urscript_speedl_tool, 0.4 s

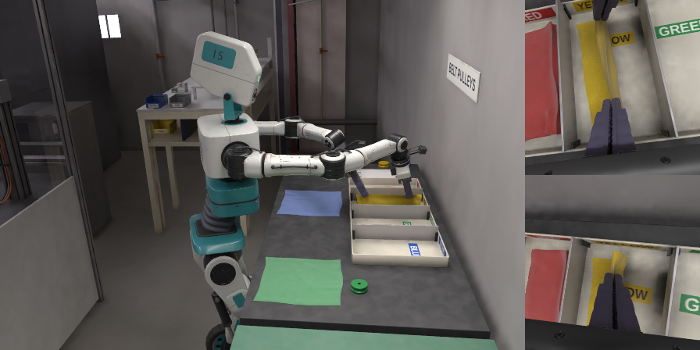R 538 773 1733, 30 92 26, -14 32 -94, 2. L 368 771 1761, 46 89 -3, -15 4 -99, 2. Base. Camera 844, -2 36 93, 100 5 0

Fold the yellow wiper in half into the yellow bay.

speedl(in_tool([-0.010, 0.073, 0.043, -0.24, 0.02, -0.08]), a=5) # right
rq_move(255) # right
speedl(in_tool([-0.029, 0.061, 0.056, -0.01, 0.04, -0.01]), a=5) # left
rq_move(255) # left
set_base([0.000, 0.000, 0.000])
